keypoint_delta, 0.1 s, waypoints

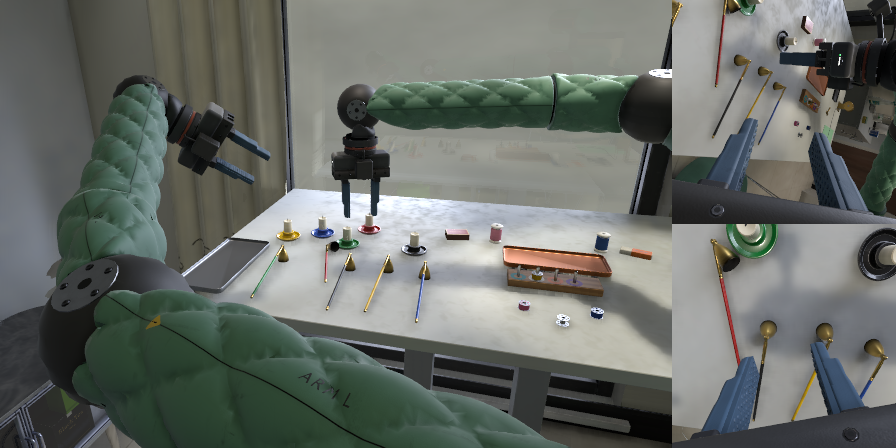R 47 328 933, 1 100 -1, 99 -1 14, 45. L -147 208 835, 79 56 24, 59 -80 -7, 45. Camera 457, 0 36 93, 100 1 0

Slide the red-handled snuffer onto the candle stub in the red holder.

R430544523498499511499500494 L493498497501498499502498499
